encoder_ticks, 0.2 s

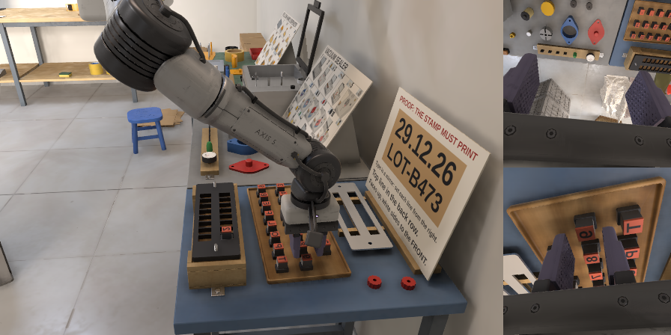R joints 39 69 -79 81 77 -52 100, 395 -541 51, 0 0 -100, -100 -9 1, 33. L joints 97 8 -82 97 98 -98 90, 444 -63 483, 0 0 -100, 0 -100 0, 94. Torso joints 416. Base. Camera 274 -1141 546, 3 88 -48, 100 -3 0
2496,2836,1148,2970,2920,1461,3180,33,3153,2144,1116,3152,3166,932,3068,94,416,0,0,2048

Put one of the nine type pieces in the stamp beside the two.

2483,2813,1147,2936,2920,1478,3169,33,3153,2144,1116,3152,3165,932,3068,94,417,0,0,2048
